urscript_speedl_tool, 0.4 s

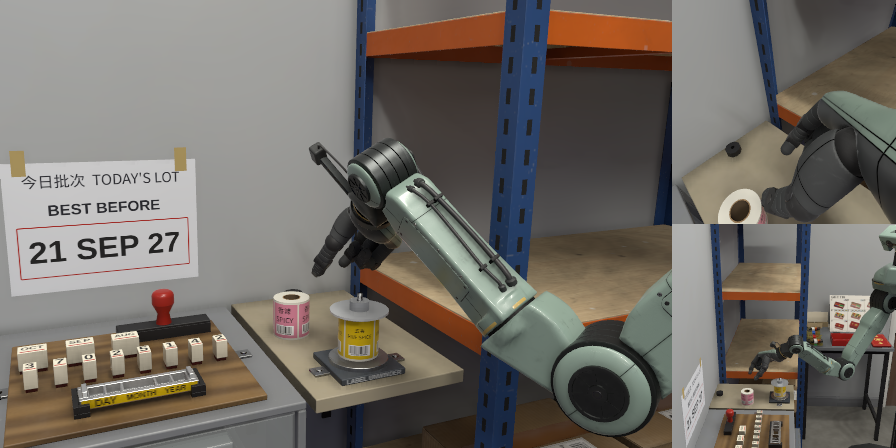R 3 270 965, -51 78 36, 60 2 80, 30, tips 19 22 149, 20 90 150, 8 53 89, -14 48 79. Base. Camera 1270, 0 21 98, 100 -2 0

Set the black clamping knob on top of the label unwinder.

speedl(in_tool([0.082, 0.110, 0.156, -0.20, -0.03, 0.18]), a=5)
rq_move(188)
set_thumb([0.000, 0.000, 0.000])
set_index([0.000, 0.000, 0.000])
set_middle([0.000, 0.000, 0.000])
set_ring([0.000, 0.000, 0.000])
set_base([0.000, 0.000, 0.000])
